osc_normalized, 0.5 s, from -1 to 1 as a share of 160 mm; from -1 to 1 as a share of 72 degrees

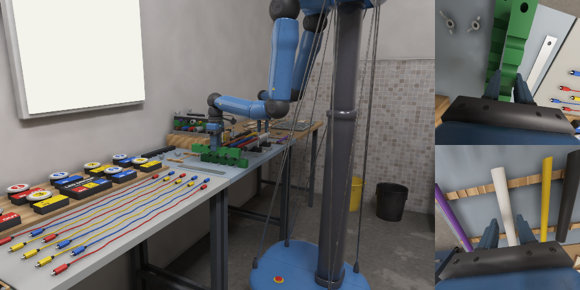R 443 -462 61, 0 0 -100, 100 1 0, 40. L 413 173 88, 0 0 -100, -7 100 0, 30. Base. Camera -359 1423 456, 51 -83 -23, -86 -52 -1

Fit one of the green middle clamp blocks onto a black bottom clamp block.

[0.000, 0.000, 0.000, 0.000, 0.000, 0.000, 0.16, 0.016, -0.679, 0.292, -0.001, 0.001, -0.024, 1.00, 0.000, 0.000, 0.000]
